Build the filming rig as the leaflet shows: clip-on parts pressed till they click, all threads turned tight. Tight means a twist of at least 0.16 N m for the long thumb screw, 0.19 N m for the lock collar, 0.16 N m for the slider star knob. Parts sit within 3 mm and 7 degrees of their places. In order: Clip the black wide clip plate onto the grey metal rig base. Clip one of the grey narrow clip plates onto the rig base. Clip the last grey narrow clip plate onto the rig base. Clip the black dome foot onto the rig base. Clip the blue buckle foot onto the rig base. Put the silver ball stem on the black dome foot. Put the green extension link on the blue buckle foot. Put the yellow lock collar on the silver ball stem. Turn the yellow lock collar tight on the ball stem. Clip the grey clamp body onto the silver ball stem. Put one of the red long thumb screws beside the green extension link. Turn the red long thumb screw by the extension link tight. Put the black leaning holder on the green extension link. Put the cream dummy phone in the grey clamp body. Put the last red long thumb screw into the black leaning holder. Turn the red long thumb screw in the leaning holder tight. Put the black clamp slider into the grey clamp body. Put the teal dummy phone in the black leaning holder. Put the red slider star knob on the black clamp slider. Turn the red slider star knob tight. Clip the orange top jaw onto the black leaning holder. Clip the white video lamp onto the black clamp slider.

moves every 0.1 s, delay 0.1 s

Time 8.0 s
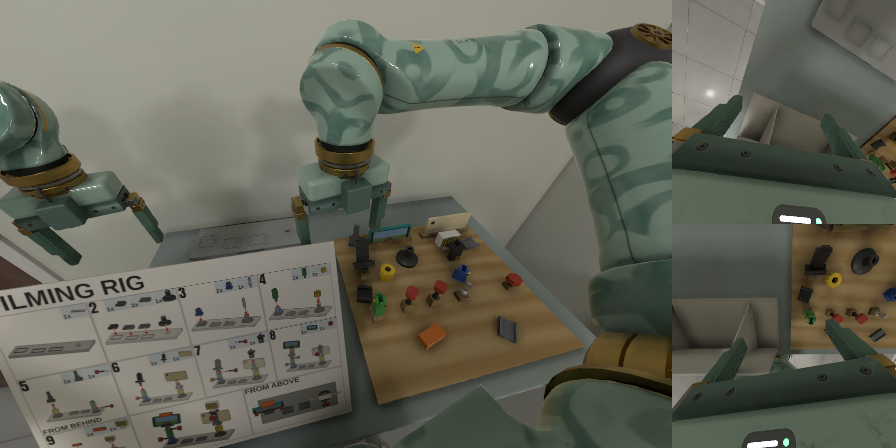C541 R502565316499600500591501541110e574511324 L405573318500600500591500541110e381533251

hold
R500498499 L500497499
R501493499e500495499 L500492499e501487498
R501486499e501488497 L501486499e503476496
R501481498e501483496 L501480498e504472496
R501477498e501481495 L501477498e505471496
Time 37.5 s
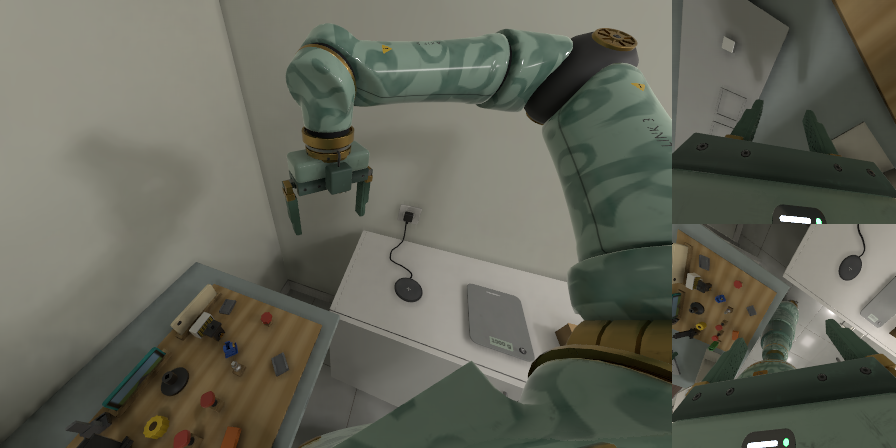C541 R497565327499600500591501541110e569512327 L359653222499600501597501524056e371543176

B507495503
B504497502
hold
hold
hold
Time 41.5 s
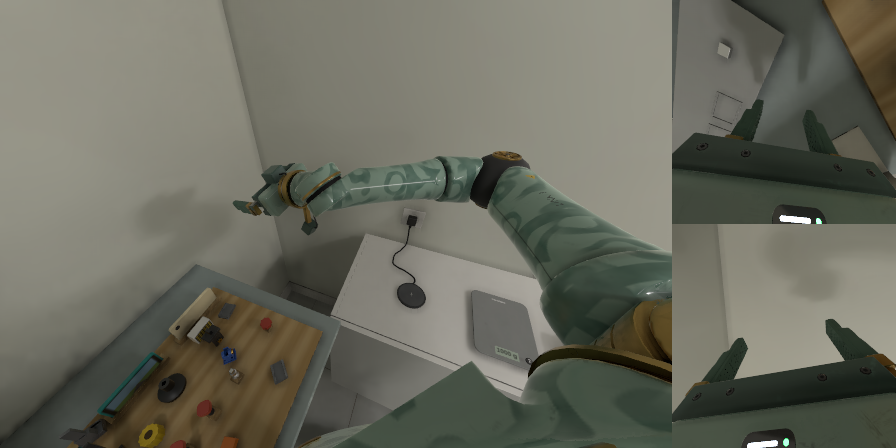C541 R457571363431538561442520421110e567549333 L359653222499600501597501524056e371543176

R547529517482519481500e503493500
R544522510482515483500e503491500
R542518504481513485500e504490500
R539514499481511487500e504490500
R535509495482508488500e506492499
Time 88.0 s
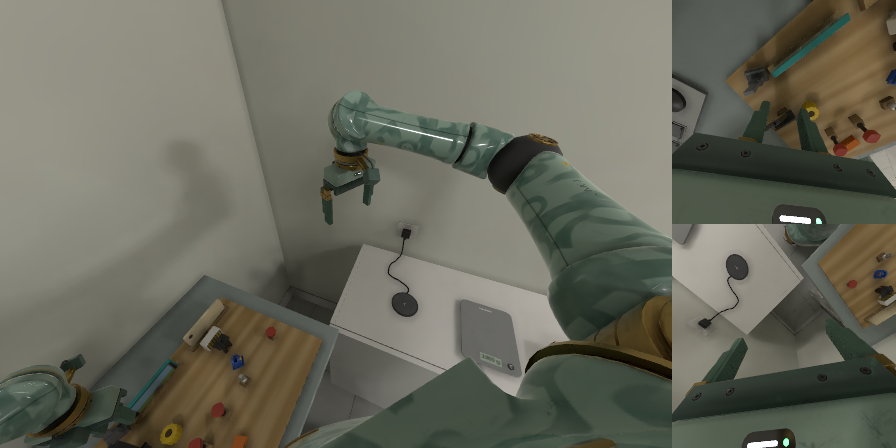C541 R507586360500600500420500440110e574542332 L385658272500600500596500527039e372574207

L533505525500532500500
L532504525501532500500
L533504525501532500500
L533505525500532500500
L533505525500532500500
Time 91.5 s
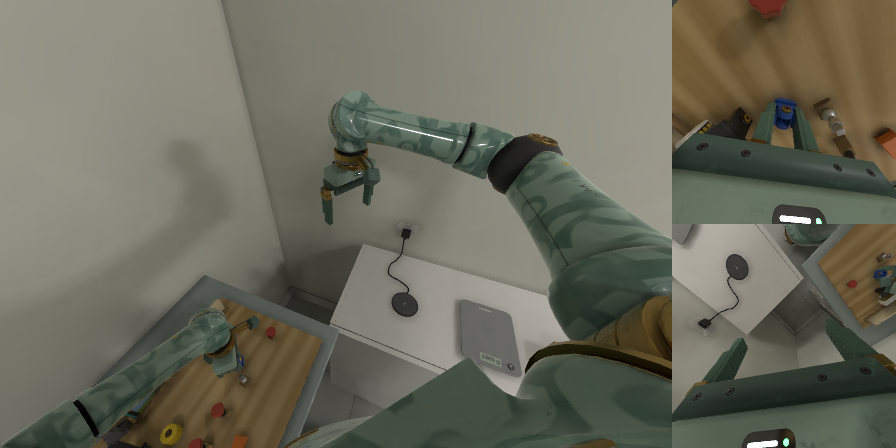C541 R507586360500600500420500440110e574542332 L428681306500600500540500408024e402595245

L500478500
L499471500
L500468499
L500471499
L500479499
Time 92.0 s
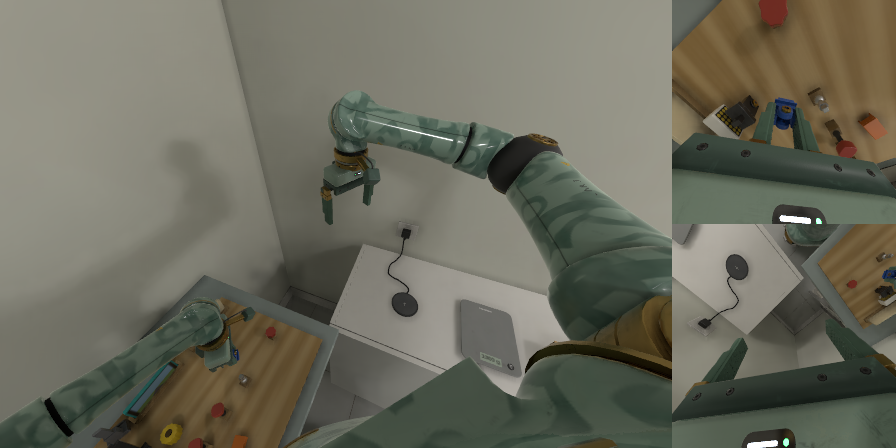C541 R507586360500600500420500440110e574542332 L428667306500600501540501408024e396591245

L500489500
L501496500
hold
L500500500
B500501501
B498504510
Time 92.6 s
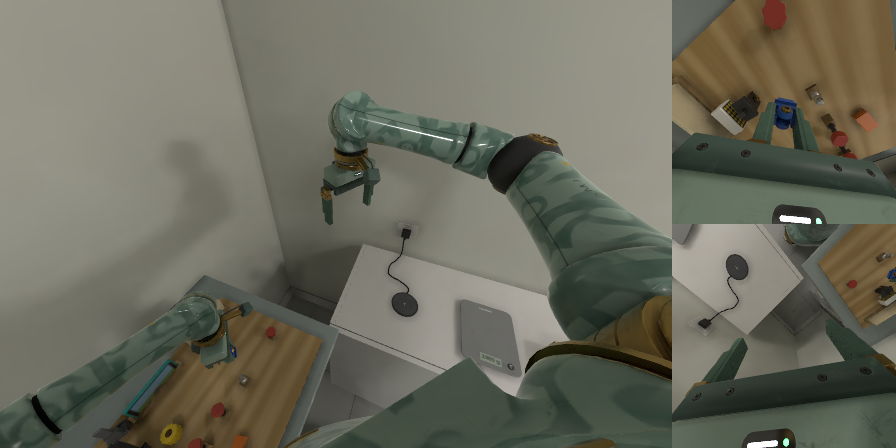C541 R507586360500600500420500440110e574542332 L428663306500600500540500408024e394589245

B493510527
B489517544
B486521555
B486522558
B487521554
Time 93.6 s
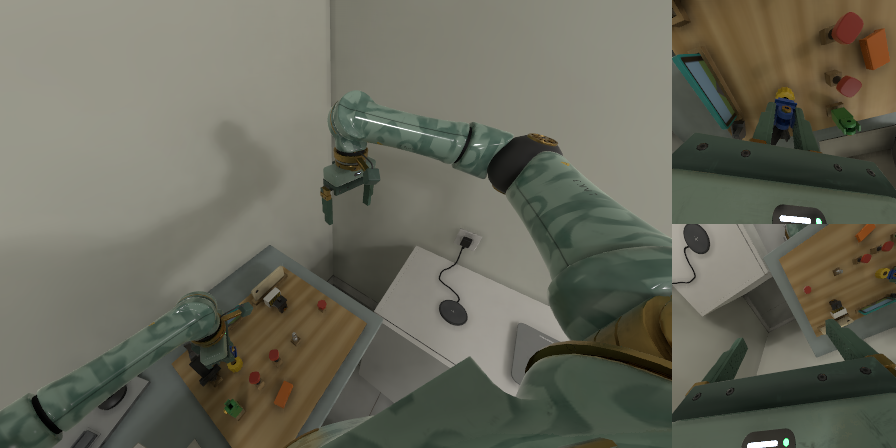C541 R508586360500600501420501440110e574542333 L428663306501600501540500408024e395589246

hold
hold
hold
hold
hold
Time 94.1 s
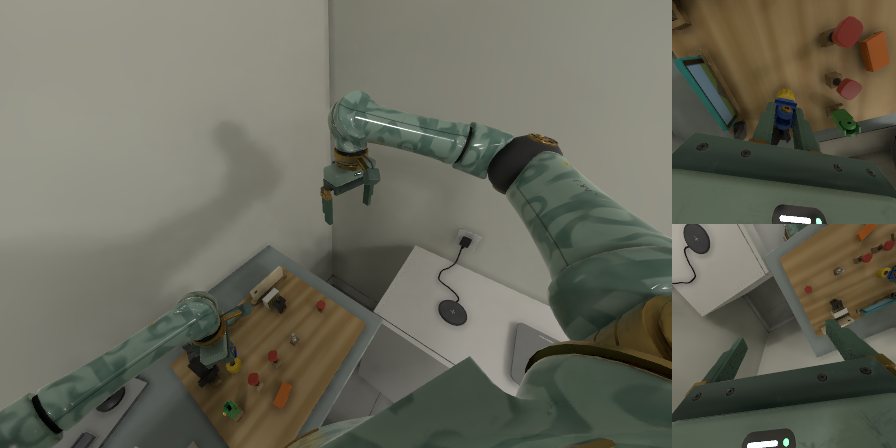C541 R507586360500600500420500440110e574542333 L428663306500600500540500408024e394589245

L497486497500497500500
L491475492500494500500
L478479480500491500500
L464490469500489500500
L457501463499488500500
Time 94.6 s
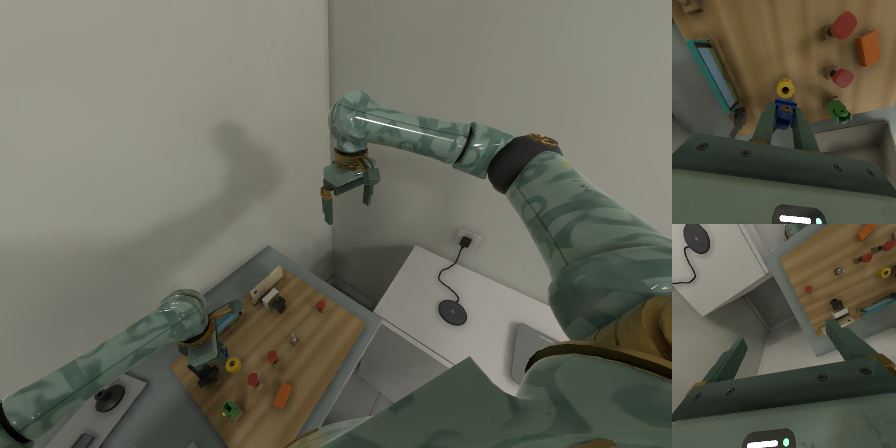C541 R507586360500600500420500440110e574542332 L423656302500600501547501412024e388585240

L455507462499488500500
L455508462500488500500
L456508462500488500500
L455509462500488500500
L455510463500488500500
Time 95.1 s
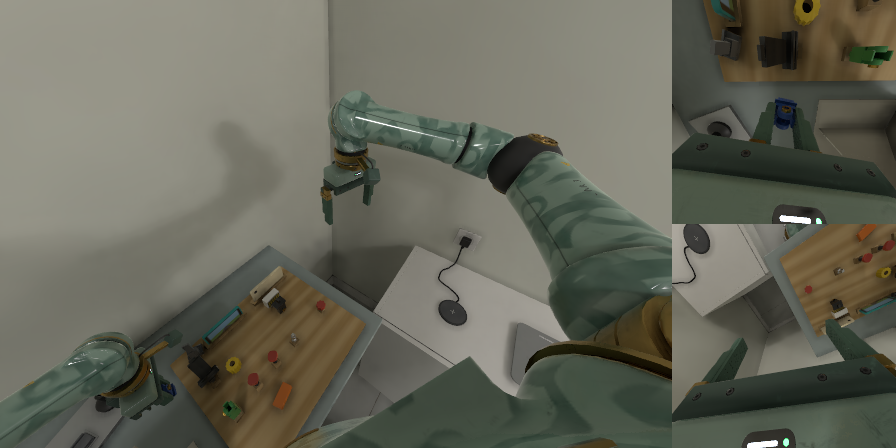C541 R507586360500600500420500440110e574542332 L399659281500600501566501425024e375579217

L454509463500488500500
L454509462500488500500
L455509463500488500500
L455509463500488501500
L455509462500488501500
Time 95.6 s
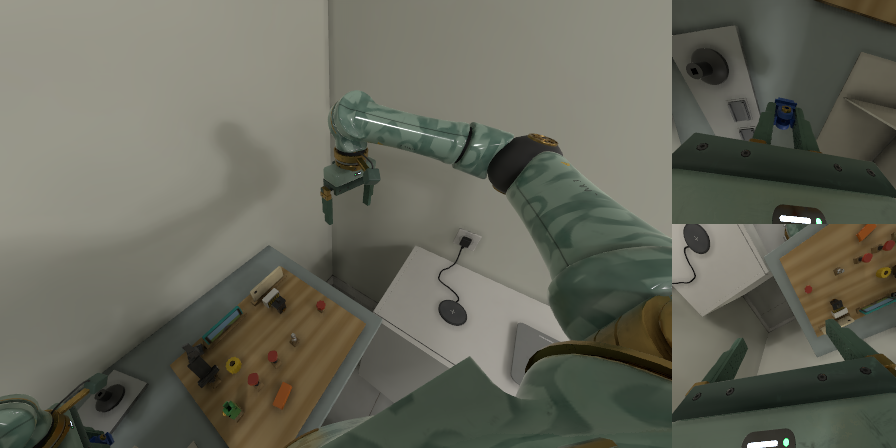C541 R507586360500600500420500440110e574542332 L373664261500600501582500442024e371570200

L455509462500488500500
L455508463500488500500
L455508463500488500500
L458509466500489501500
L464510470500490501500
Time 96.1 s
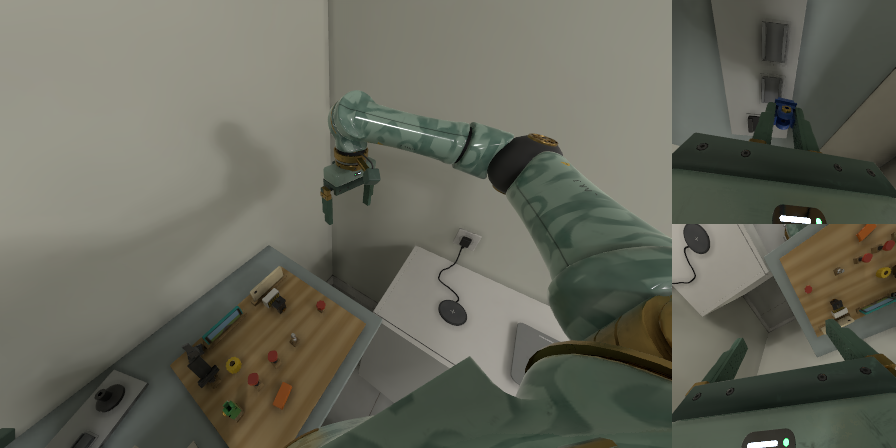C541 R507586360500600500420500440110e574542332 L348669240500600501593500463024e370565192

L476512480500494500500
L487513489500497501500
L495509495
hold
hold
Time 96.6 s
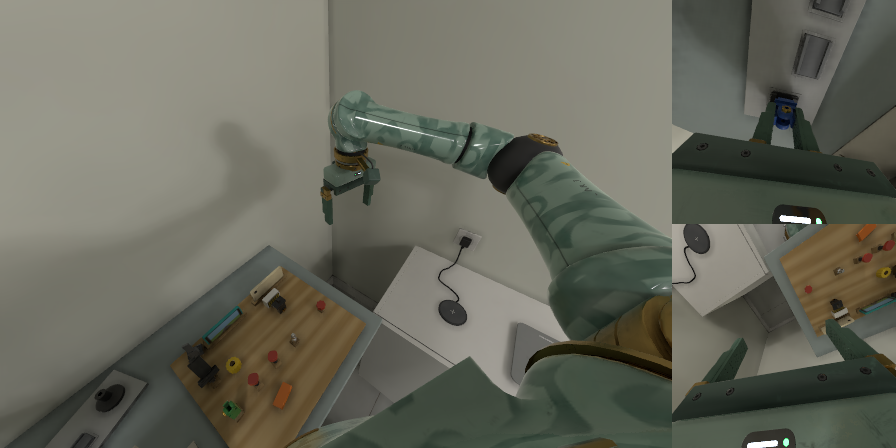C541 R507586360500600500420500440110e574542332 L336675230499600501596501473024e372569193

hold
hold
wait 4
L500500500500500499500
L500500499500501499500
L500501499
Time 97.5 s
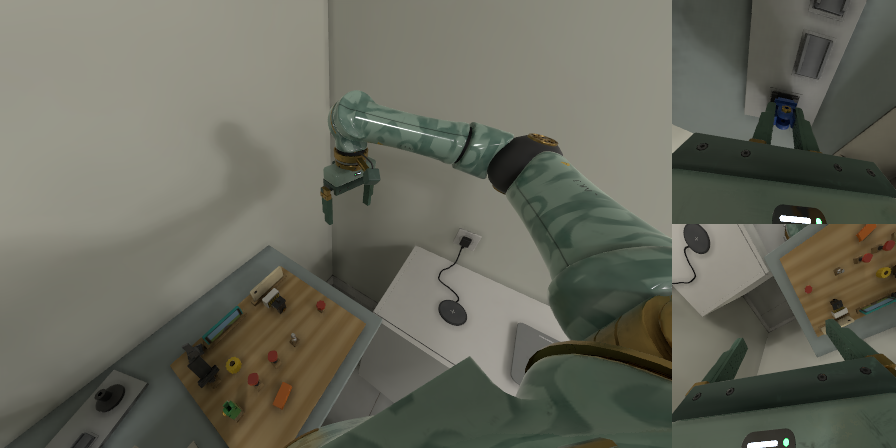C541 R507586360500600500420500440110e574542333 L335675231499600501596501473024e372569193

L500502499
L500504500
L500505500
L500505500
L500504500
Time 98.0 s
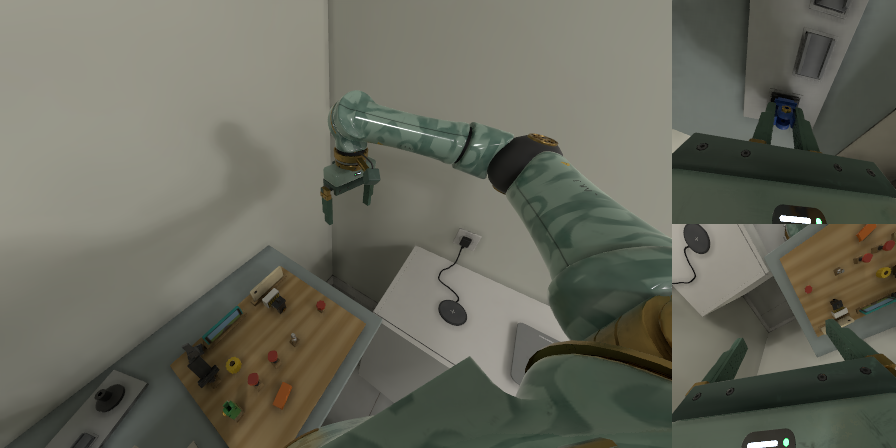C541 R507586360500600500420500440110e574542332 L335677230500600501596500472024e372571194

L501503500
hold
hold
hold
L501504500
L501506500
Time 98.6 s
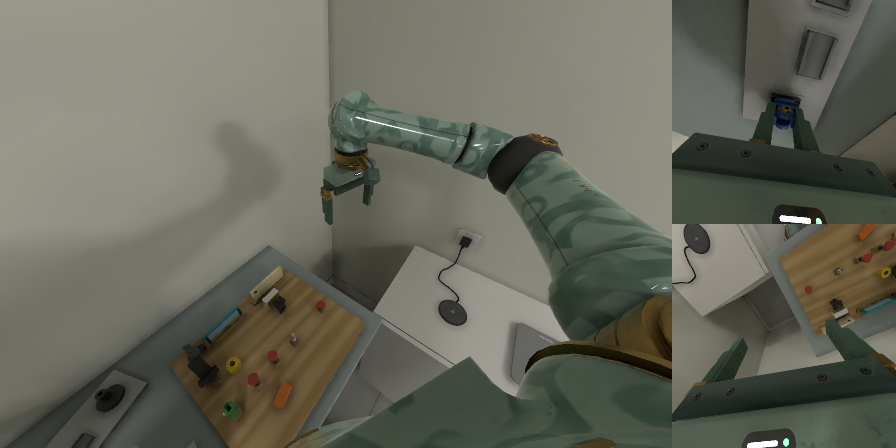C541 R507586360500600500420500440110e574542333 L335678230500600501596501472024e373572194

L501508500
L501510500
L501511501
L501511501
hold
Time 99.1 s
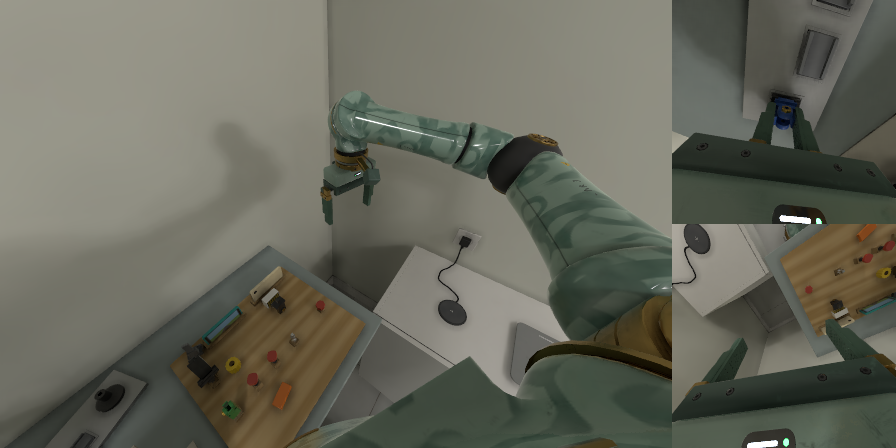C541 R507586360500600500420500440110e573542333 L334679230500600501596501472024e372573195

hold
L501506500
L502502500
L502501500
L502501500501500499515
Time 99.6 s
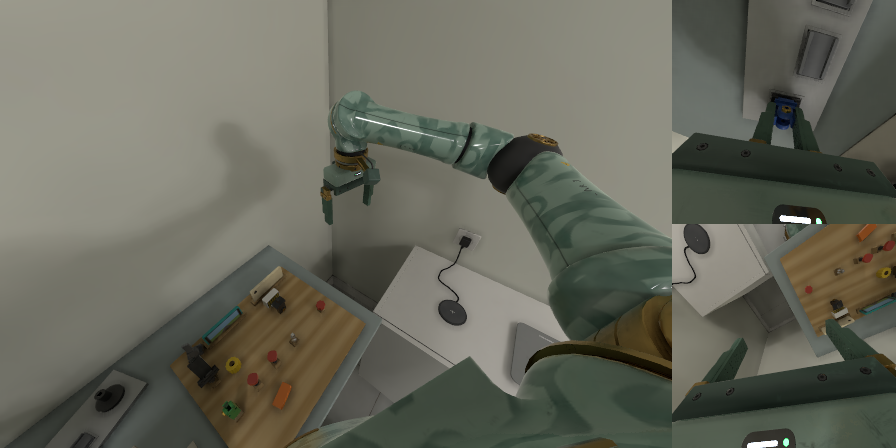C541 R507586360500600500420500440110e574542333 L335679230500600501596501472024e373572194

hold
L501500500500500500500
hold
hold
hold
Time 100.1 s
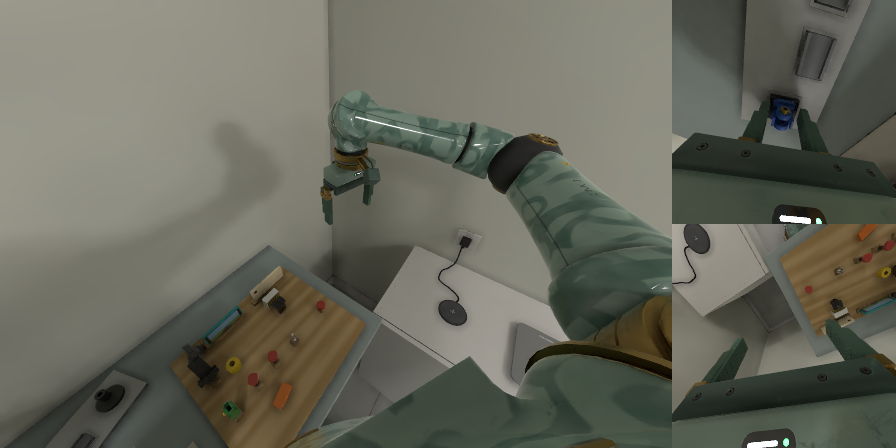C541 R507586360500600500420500440110e574542332 L336679230500600501596500472039e373572194

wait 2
R507508503500503500500 L500489500
R515517507500506500500 L500478500
R522523510500509501500 L503471501
R526528513500511501500 L509470505500501500500
R526529513500511500500 L524479517500503500500
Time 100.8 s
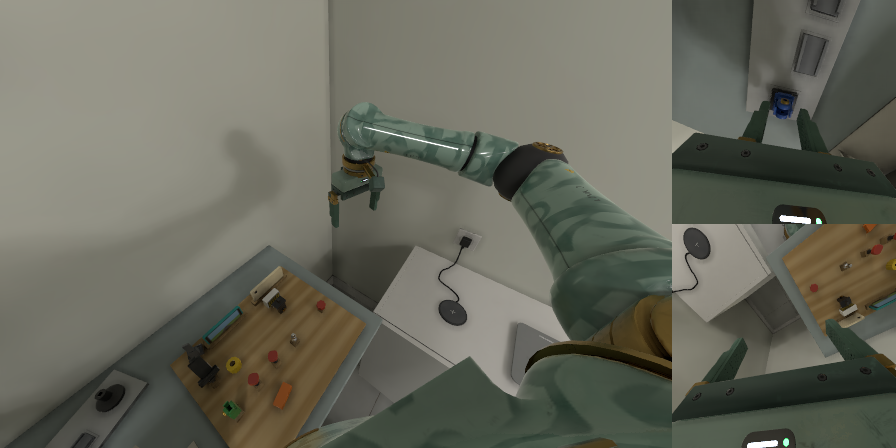C541 R513593363500600500415500447110e578545331 L336671230500600501596501472039e371565191

R524526511500509500500 L540491528500504499500
R519520509500507500500 L547497533500503499500
R513514507500506500500 L550498534500503500500
R507508503 L550498534500504500500e500509513
L550498534500504500500
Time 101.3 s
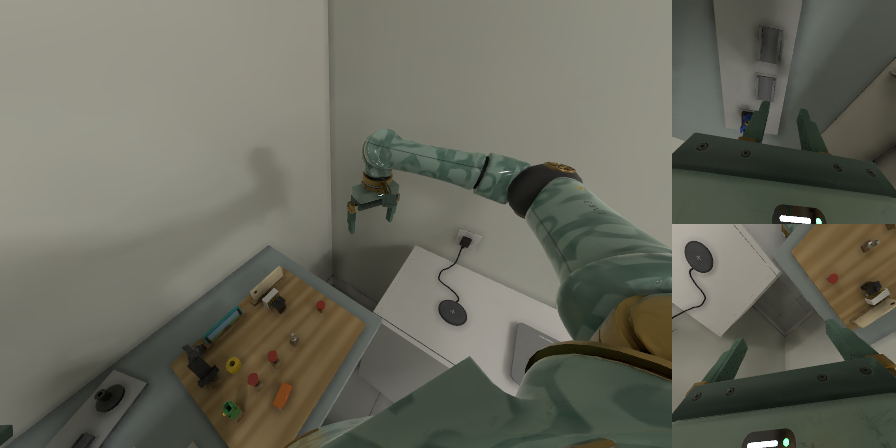C541 R524605369499600500408499462110e585551328 L356665245500600501594501467039e370563190

R500499500 L549497534500504500500
L550498534500504499500
L550498534500503499500
L550498534500503500483
L549497534500504500500
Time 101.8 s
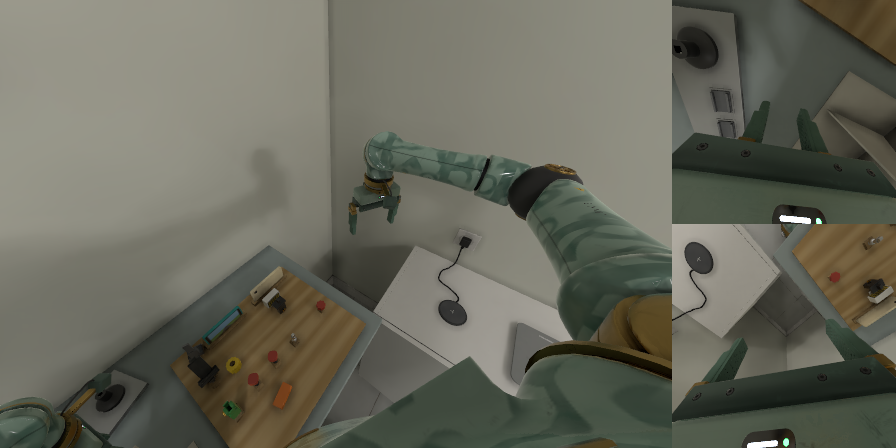C541 R525606369499600500407499462110e585552328 L384664264500600501592500460039e372573202

L549497534500504500500
L549498533500504500500
L549498534500504500500
L549497534500504500500
L549497534500504500500
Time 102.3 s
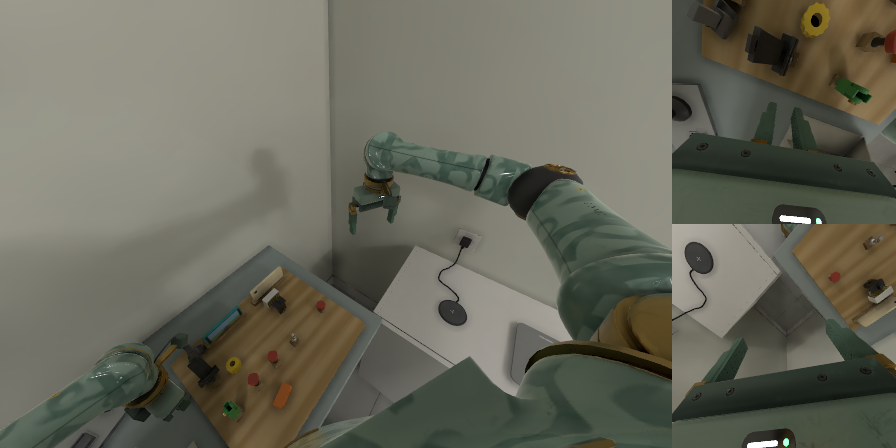C541 R525606369499600500407499462110e585552328 L412663283500600501588501453022e380585221

L549498534500503500500
L549498534500503500500
L549498534500504499500
L549498534500504499500
L549499533501504500500
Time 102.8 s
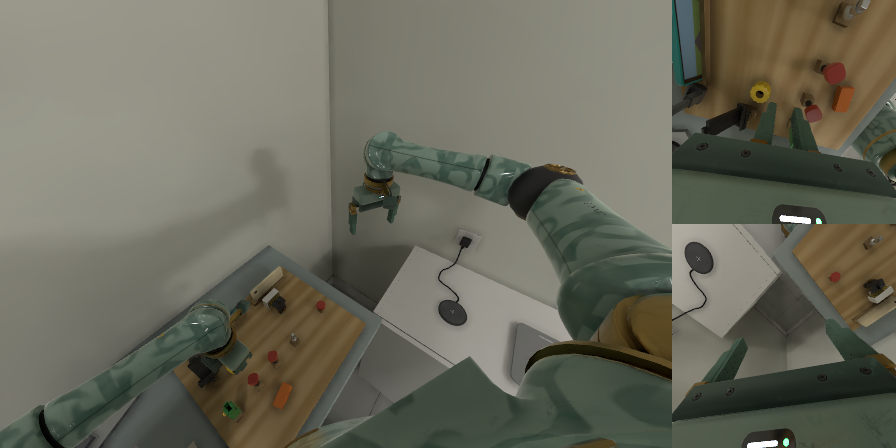C541 R525606369500600500407499462110e585552328 L439662302500600500585500447022e398593244

L548499533501504501500
L545500531500503500500
L539502527501503500500
L524509516
L509515506
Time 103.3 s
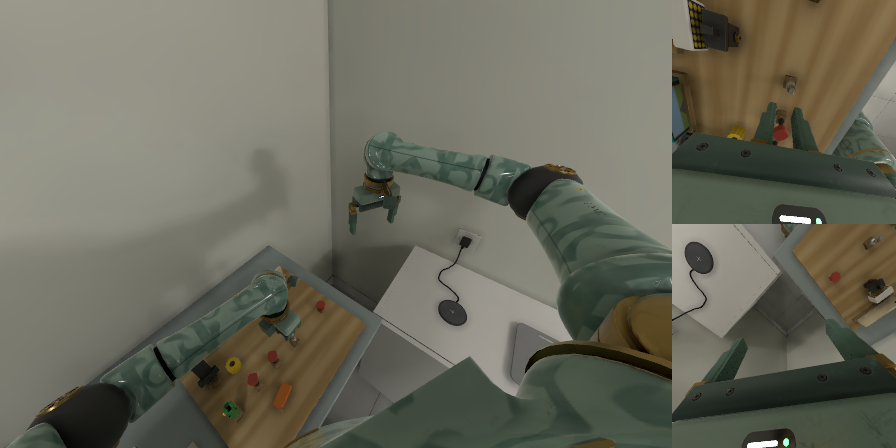C541 R525606369499600500407499462110e585552327 L465662319499600500581500441022e422593262

L501511501
L500504500
hold
hold
hold
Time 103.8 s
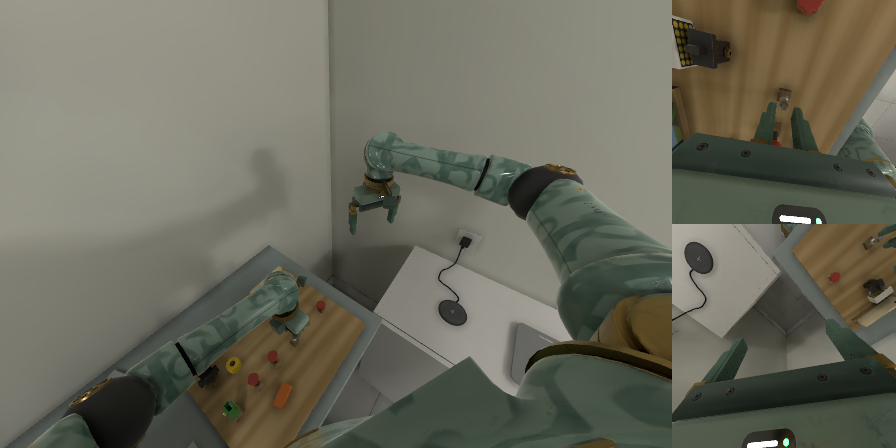C541 R525606369499600500407499462110e585552328 L467666321499600500581501441022e427593263

hold
hold
hold
L500505499499501500500
L499510498499503499500
L499512498
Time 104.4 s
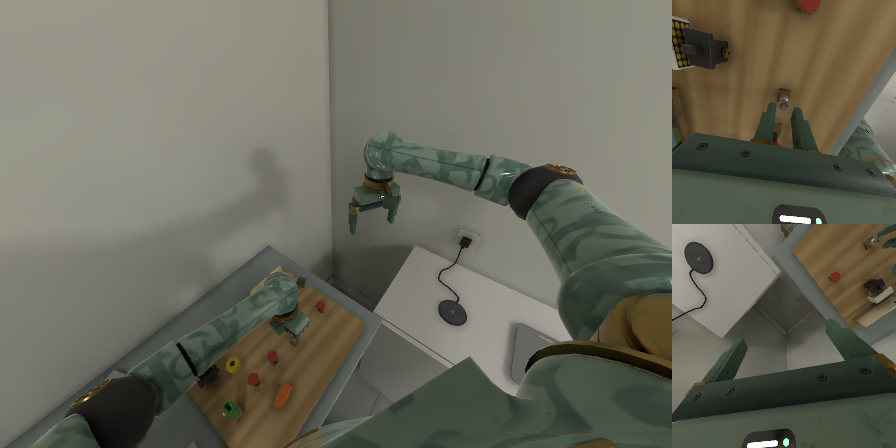C541 R525606369499600500407499462110e585552328 L467668321500600499580500440022e428593263

L500510499
L500506500
hold
hold
L501499499500500500478
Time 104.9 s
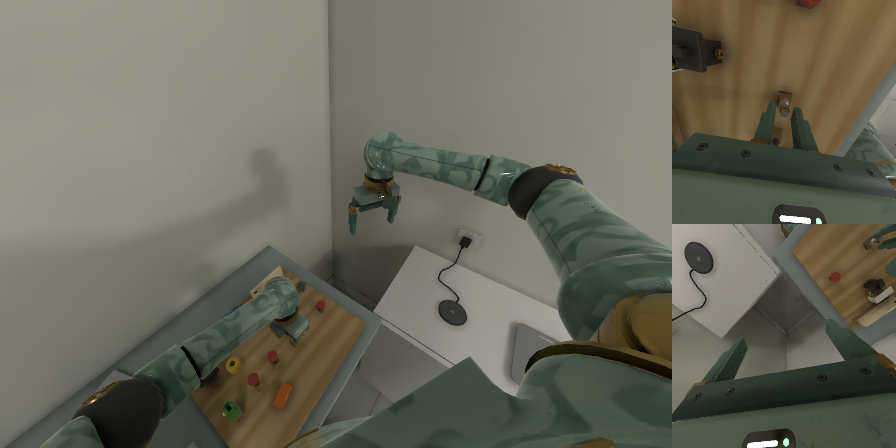C541 R525606369499600500407499462110e585552328 L467672320500600499579499439022e429594263

hold
hold
hold
hold
hold
L499488501
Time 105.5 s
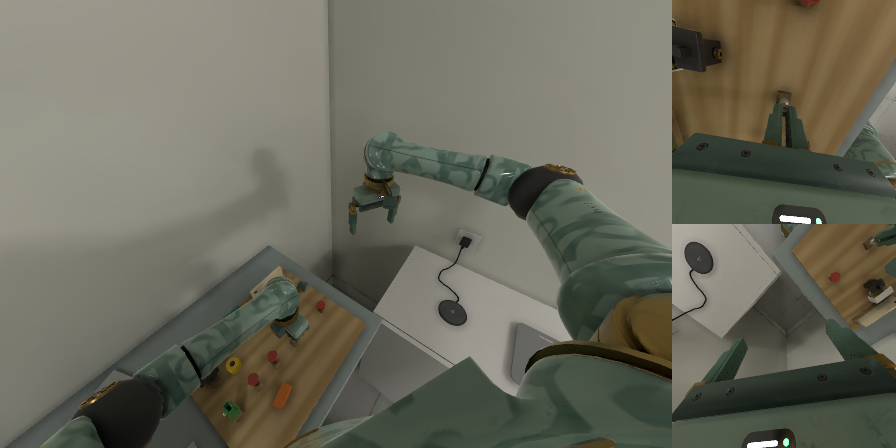C541 R525606369499600500407499462110e585552328 L467672320500600499579499439007e429594263

L496476503
L486473509500498500500
L475474515500497500500
L463476515500496500500
L452480509500495500500e469487499
